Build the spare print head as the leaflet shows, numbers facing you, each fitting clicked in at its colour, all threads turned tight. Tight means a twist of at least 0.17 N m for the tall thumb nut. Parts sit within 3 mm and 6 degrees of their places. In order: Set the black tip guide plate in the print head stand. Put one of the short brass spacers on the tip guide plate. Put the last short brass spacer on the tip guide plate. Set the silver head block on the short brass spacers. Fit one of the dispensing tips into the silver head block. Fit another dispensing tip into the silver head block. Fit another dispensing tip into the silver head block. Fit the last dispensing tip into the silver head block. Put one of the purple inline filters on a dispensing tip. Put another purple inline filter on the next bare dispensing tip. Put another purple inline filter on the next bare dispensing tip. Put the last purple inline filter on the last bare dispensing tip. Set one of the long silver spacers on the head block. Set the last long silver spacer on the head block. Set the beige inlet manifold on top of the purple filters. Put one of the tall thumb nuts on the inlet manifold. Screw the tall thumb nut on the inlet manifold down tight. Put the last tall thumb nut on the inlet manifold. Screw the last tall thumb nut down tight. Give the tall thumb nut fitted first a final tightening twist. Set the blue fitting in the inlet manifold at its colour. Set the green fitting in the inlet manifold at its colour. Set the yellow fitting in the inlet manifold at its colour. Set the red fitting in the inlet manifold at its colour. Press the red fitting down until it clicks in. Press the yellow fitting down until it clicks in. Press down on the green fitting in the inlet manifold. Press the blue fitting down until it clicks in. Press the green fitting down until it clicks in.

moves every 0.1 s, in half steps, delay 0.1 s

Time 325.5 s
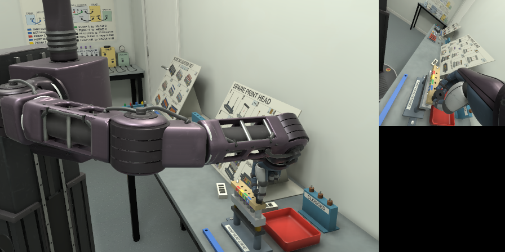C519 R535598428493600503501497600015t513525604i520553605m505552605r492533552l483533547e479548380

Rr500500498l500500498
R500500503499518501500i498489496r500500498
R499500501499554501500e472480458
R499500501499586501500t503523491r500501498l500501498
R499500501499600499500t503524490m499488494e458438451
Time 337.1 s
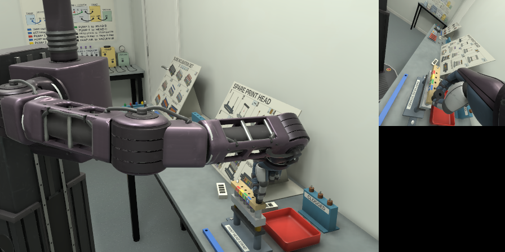C519 R535598428493600502501498600015t513524604i519552605m507552605r492533551l482533546e479548380

R499498501500536500500t503530487m498485493r500501498l500501498e480486469
R499500501500572500500r500501498
R499500501499598499500t504531486i497485494e452446441
R497500503500602500500t504532485i497483493m500485492r500501499l500501499
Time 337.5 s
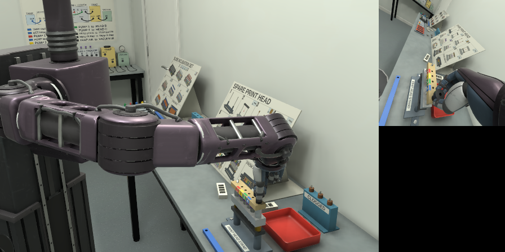C519 R535598427495600504539498592014t512525604i520552605m504551605r492534548l482534544e474543372

R498498504501590499500
R498498504501572499500r500501499e492404515
R500500506500560500500t506532484r500501499e507380556
R500498506501550501500t507531486i495486494
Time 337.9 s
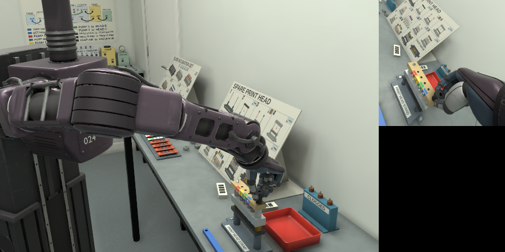C519 R535598428498600506577498564013t510525604i522550605m503551605r492535547l482535543e471530371

R500498503501530501500t507525490i496489496m501488495r500501499
R500498503t508528488i496487495m501486494
Rt508531485i497485493m501485492
Rt508532484i496483492m500484491
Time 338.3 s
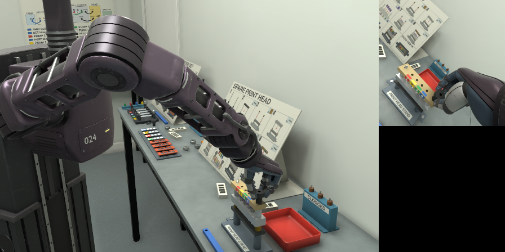C519 R535598428498600507587498550014t511525604i521551605m504552605r492536547l482535543e472515381

Rt506527488i497486494m500486493
Rt505523491i497487495m501489495
Rt502514495i499492497m502493497
Rt499503500i499498500m500499500
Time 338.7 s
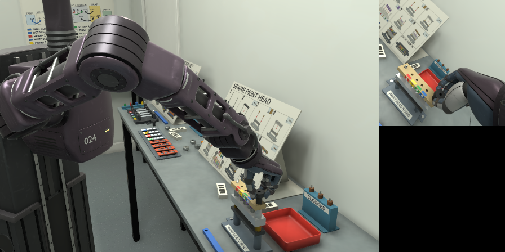C519 R535598427498600507587498550014t514525604i520552605m503551605r492536547l482535543e472515381

Rt499499500i500501500m499502500e500500500
Rt499497500i500503500m499504500e500500500
Rt500494500i500508500m499508500r500499501l500500501e500502497
Rt500493500i500509500m501510500r500497503l501498502
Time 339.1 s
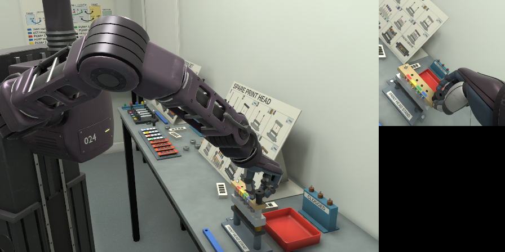C519 R535598428498600507587498550020t512521604i520554605m502554605r492536547l482535543e473515381

Rt500496500i500506500m503506500r500500504l501498504
Rr500499503l500499503
Rr500500505l500500502e499502499
Rm501500500l500500501e499504496
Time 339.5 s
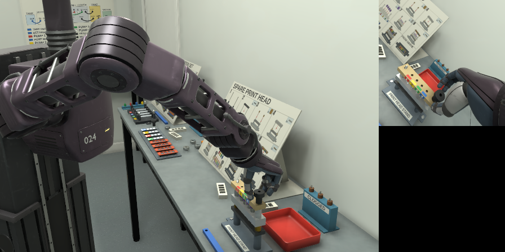C519 R535598428498600507587498550032t512517604i520562605m504561605r492534551l482533546e473515381

Rr500500504l500500501e498508491
Rl500500501e498510489
R500500503499494499500l500500501
R500500503499476499500l500500501
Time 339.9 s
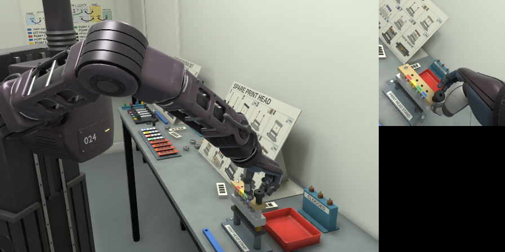C519 R535598428498600507587498550033t512517604i520562605m505561605r492534555l482533548e472517380

R500500503500458500500l501500502
R499500501501448501500
R500500500500438500500
R500500503500420500500l500500501
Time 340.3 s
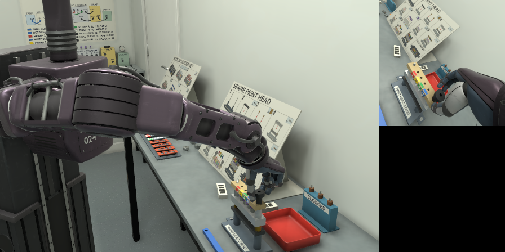C519 R535598428496600506570498571033t512517604i520562605m505561605r492534555l482533549e471530371

R500500503500402500500e529580525
R498498504501394499500
R498498504501410499500
R497498506501446499500
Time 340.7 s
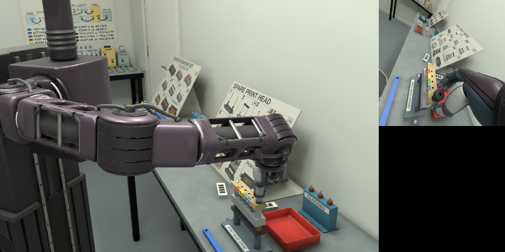C519 R535598428493600504509497600032t512517604i520562605m505561605r492534555l482533550e478548378

hold
hold
hold
hold
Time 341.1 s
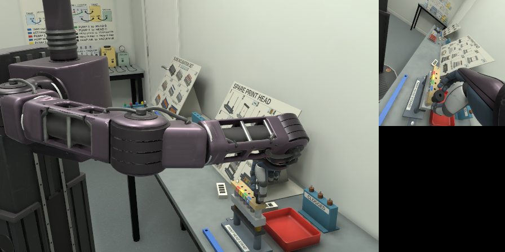C519 R535598428493600503500497600032t512517604i520562605m505561605r492534555l482533550e479548380

hold
R500500503t501505500i500495500m500496500
hold
Ri500495500m500496500
Rt500504500i500495500m500496500
Ri500495500m500496500
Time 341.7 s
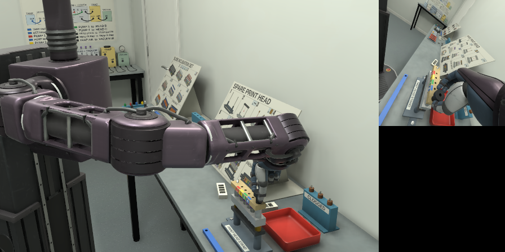C519 R535598428493600503501497600024t513521604i520557605m505558605r492534555l482533550e479548380

Rt500499500i500494500m500496500
Ri500494500m500496500
Ri499499500m500496500
Rm500495500
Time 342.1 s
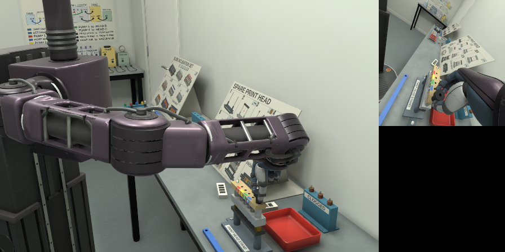C519 R535598428493600503501497600020t513520604i521552606m505553605r492534555l482533550e479548380

Rt500505499i499495498m500499499
Rt501518495i498488496m500493496r500500498l500500498
Rt503527491i498484495m500489494
Rt503524492r500500497l501500498
Ri497485494m499489495l501500498
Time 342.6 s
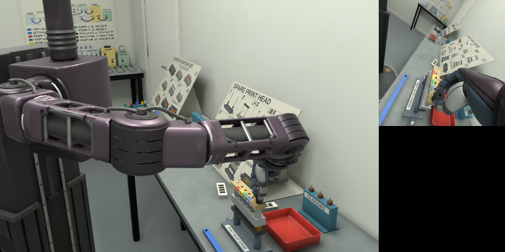C519 R535598428493600503501497600015t512523604i521551606m506551604r492534554l482533548e479548380

Rt504524491i496484494m499488495r500500498
Rm499489495r500500498l500500498
Rt504523491i497485494m499490495r500500498l500500498
Rr499500498
R499500501497518500500
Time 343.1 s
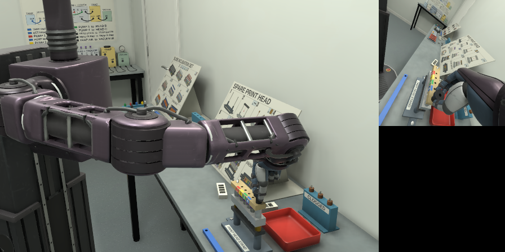C519 R535598428493600503501497600015t512523604i520551606m505551605r492534551l483533546e479548380

R500500500497554500500t504523492r500500498l500501498e471478456
R500500500499586499500t504525491i498483493r500501498
R499500499500602500500t504528489i498481492m500489495e457436450
R497500500501598499500t504531486i498480491m500487494l500501499
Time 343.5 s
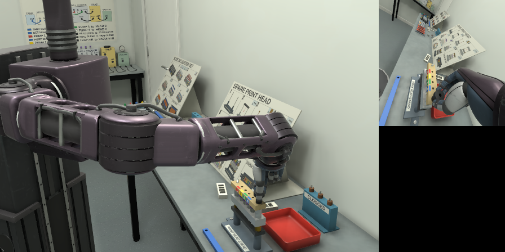C519 R535598428495600504538498593015t512523604i519551606m504550604r492534548l482534544e473542371

R497500503501582499500t505532485i497479490m500486493r500501499
R497500503501566499500
R500500503500558500500r500501499e509386560
R497500503500540500500
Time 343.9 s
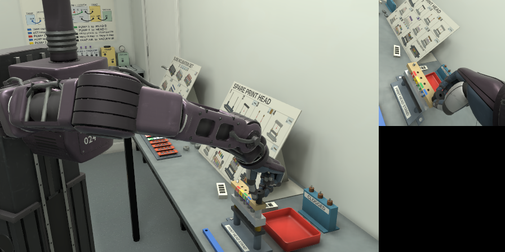C519 R535598428498600507577497564014t512523604i518551606m503550604r492535547l482535543e471529372

R497498503500520500500t505531486i498480491m501488494
Rt504524491i498483493m502491496r500501499
Rt505527489i498482492m501490495
Rt505530487i499480491m500488494
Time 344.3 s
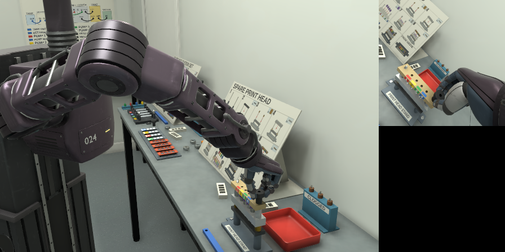C519 R535598428499600507587497550015t511523604i518551606m504550605r492536547l482535543e472517380

R497500503t503521493i500485494m500491496
Rt500505499i503495499m501498500
Rt499498500i502501500m501502500
Rt499496500i500503500m500504500
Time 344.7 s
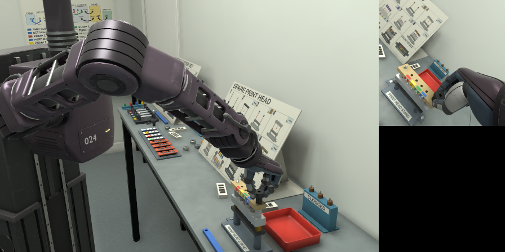C519 R535598428499600507587497550016t513523604i517552606m504550605r492536546l482535543e472516380

Rt499494500i500507500m500507500r500499501l500500501
Rt499493500i502510499m501510500l500500502
Rt500497500i502507499m501509500r500499504l500499502
Ri502503499m501504500r500497505l500498505
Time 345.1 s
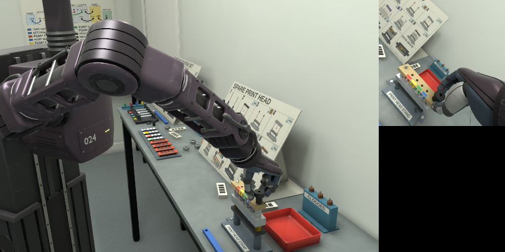C519 R535598428499600507587497550029t512517604i518559606m505558605r492536547l482535544e472516380

Rt501501500r500499506l500499503e499506493
Ri501499500l500500503
Rr500501503e498512489
Rr500500502l501499502
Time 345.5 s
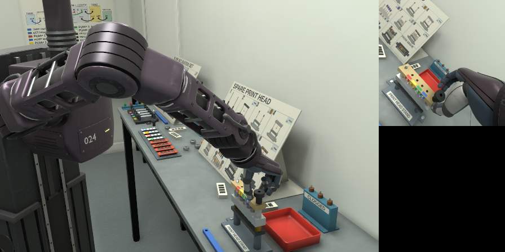C519 R535598428499600507587497550033t513517604i520562605m505562605r492534553l482533548e472517379

R500498503500496500500l501499502e497522481
R500500503499476501500
R500500503500458500500
R499500501500446500500
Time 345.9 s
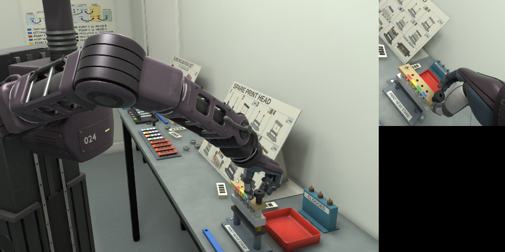C519 R535598428498600507584498554032t513517604i520562605m505562605r492534555l482532550e471522375

R500500500500436500500
R500500503500420500500
R498500504500404500500e531574528
R498498504501394499500
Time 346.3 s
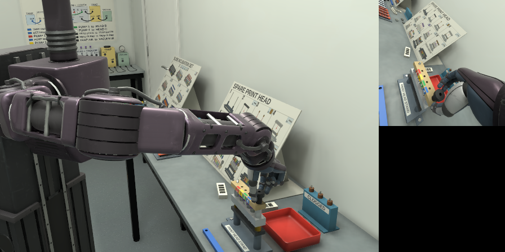C519 R535598427495600505555498583032t513517604i520561605m505562605r492534555l482532550e472540370

R498498504501410499500
R498500504501448499500
R497500503
hold
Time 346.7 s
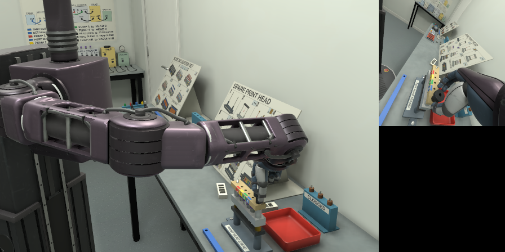C519 R535598428493600504502496600032t513517604i520561605m505562605r492534555l482532550e479549380

hold
hold
hold
Rt500504500i500496500m500495500
hold
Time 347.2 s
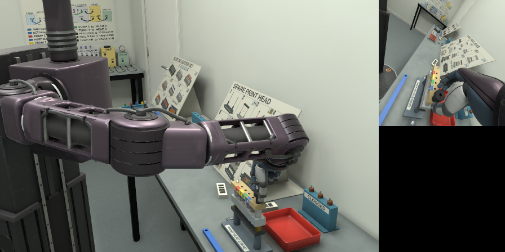C519 R535598428493600503501497600032t513517604i520561605m505562605r492534555l482532550e479549380

Rt500504500i500496500
Rt500503500i500496500m500495500
Rt500503500i500496500
Rt500503500i500496500m500495500
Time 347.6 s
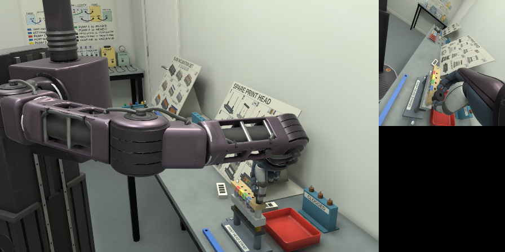C519 R535598428493600503501497600022t513521604i520556605m505555605r492534555l482532550e479549380

Rt500504500i500496500m499500500
Rt500499500i500496500
Ri500495500m500501500
Rt501512497i499495498m500493498r500500499l500500499
Rt502523492i498491496m500488495r500500497l500500498
Rt501518495i498493497m500491497
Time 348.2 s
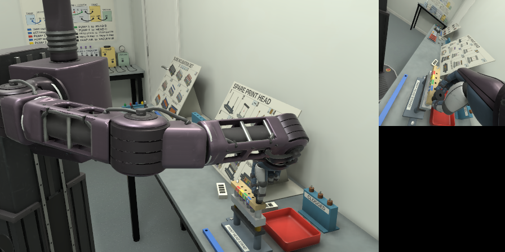C519 R535598428493600503501497600018t513522604i520551606m505554605r492534555l482533550e479549380

Rt501519494i498492497m500491496l501500498
R500498503t502521492i498490496m500489495r500500498l501501498
Rt502523491i498489496m499488495r500500498
Rt502524491r500500498l500500498
Rt502525490i498488495m499487494r499500498l500500498
Rt503528488i498486495m500485493r499500498
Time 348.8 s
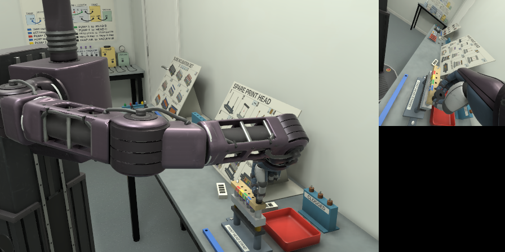C519 R535598428493600503501497600015t513525604i520552605m505553605r492534551l483533546e479549380

R500498503499518501500t503530486i498485494r500500498l500500498
R500500503497554500500t503531485i497484494m499484492r500501498l500501498e472478458
R500500500497588500500i497485494
R499500501499602499500e457436450
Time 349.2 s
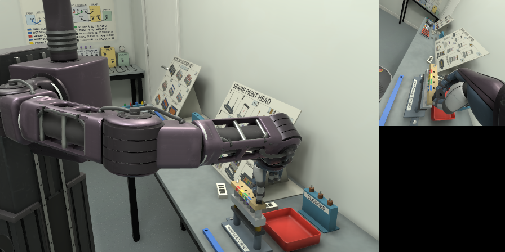C519 R535598428494600503522498598015t513525604i520551605m505553605r492534548l482534544e477547377

R500498503501598499500i497484493r500501499l500501499
R500498503501580499500
R501498504501564499500t505528487i497486494m500485493e499400528
R501500504501558499500t504524490i498488495m501487494r500501499e513378567
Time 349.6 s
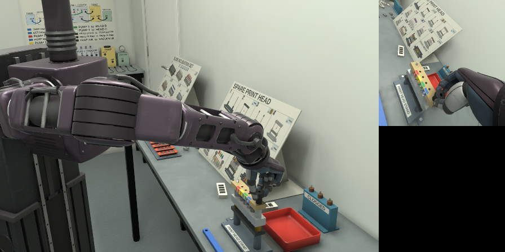C519 R535599428497600506573498568014t511525604i520551605m504553605r492535547l482535543e471534370

R501498501501542501500t505528488i498487494m501486493e513398570
R501498501501522501500t506531485i497486494m500484492
hold
hold
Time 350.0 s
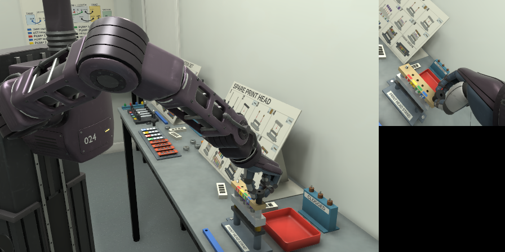C519 R535599428499600507587498550014t510525604i520550604m503553605r492536546l482535542e472516381

Rt508531485i497486494
Rt505521492i498490496m502489495
R501498501t500505499i500497499m501498499e499508493
Rt499498500i500501500m500502500e498510489
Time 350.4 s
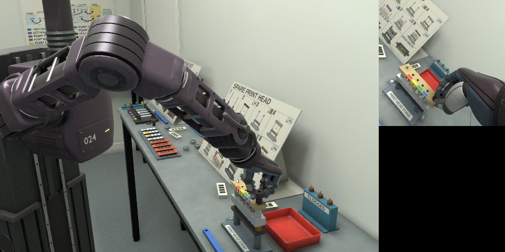C519 R535599428499600507587497550014t511525604i520551605m502552604r492536546l482535542e473515382

Rt499497500i500503500m499504500
Rt500494500i500506500m499507500r500500501l500500501
Rt501493500i500509500m501508500r500499503l500499503
Rt502495500i500508500m502505500r500497504l501498503
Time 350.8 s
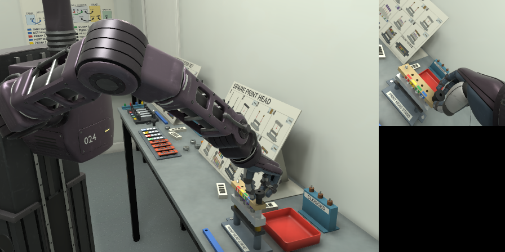C519 R535598428499600507587497549024t510520604i520556605m501558605r492536547l482535543e472516380

Ri500504500m503502500r500498505l500499503
Rt501500500
Rm502500501l500500501
Rr500500502l500500501e498508491
